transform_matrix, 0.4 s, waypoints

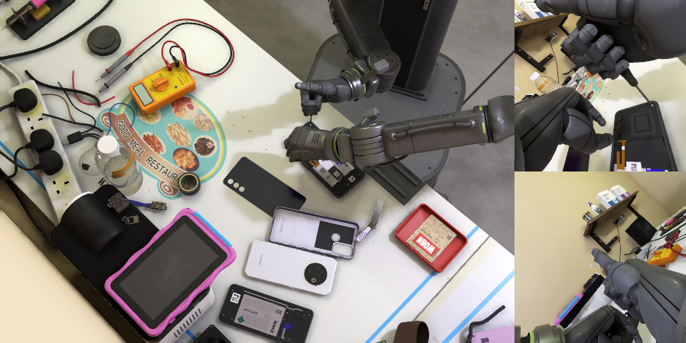R 436 -96 136, 100 -3 8, -4 -99 15, 0, tips 59 78 67, 19 36 49, 5 34 43, -10 33 39, -23 30 41. L 455 -98 38, 0 -21 -98, 0 98 -21, 6, tips 12 -26 105, 13 -52 105, 5 -37 62, -8 -34 56, -18 -33 50. Base. Camera 1045 67 1380, -36 -16 -92, -34 94 -3
right matrix: -0.079 -0.040 0.996 0.436 0.154 -0.988 -0.027 -0.096 0.985 0.151 0.084 0.136; gripper: 0.000; thumb: 0.059 0.078 0.067; index: 0.019 0.036 0.049; middle: 0.005 0.034 0.043; ring: -0.010 0.033 0.039; little: -0.023 0.030 0.041
left matrix: -1.000 0.000 -0.004 0.455 0.000 0.978 -0.207 -0.098 0.004 -0.207 -0.978 0.038; gripper: 0.006; thumb: 0.012 -0.026 0.105; index: 0.013 -0.052 0.105; middle: 0.005 -0.037 0.062; ring: -0.008 -0.034 0.056; little: -0.018 -0.033 0.050
base: 0.000 0.000 0.000

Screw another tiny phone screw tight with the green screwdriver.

right matrix: -0.163 0.594 0.788 0.420 0.066 -0.790 0.610 -0.065 0.984 0.151 0.089 0.137; thumb: 0.054 0.081 0.067; index: 0.019 0.037 0.047; middle: 0.004 0.038 0.044; ring: -0.010 0.035 0.039; little: -0.024 0.031 0.040
left matrix: -1.000 0.000 -0.004 0.455 0.001 0.979 -0.205 -0.099 0.004 -0.205 -0.979 0.038; thumb: 0.012 -0.026 0.104; index: 0.013 -0.053 0.105; middle: 0.005 -0.037 0.063
